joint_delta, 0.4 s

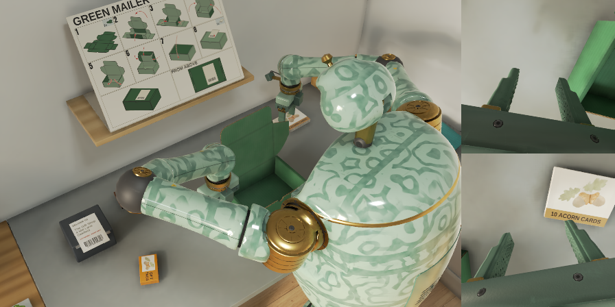R joints 85 49 -86 82 111 -97 47, 555 -325 844, 1 1 -100, 28 -96 -1, 70. L joints 113 32 -121 121 108 -76 106, 404 133 869, 1 1 -100, -4 -100 -1, 50. Torso joints 278. Base. Camera -278 719 1982, 52 -49 -70, -69 -72 -2

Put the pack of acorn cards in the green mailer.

R479503554423504472114528
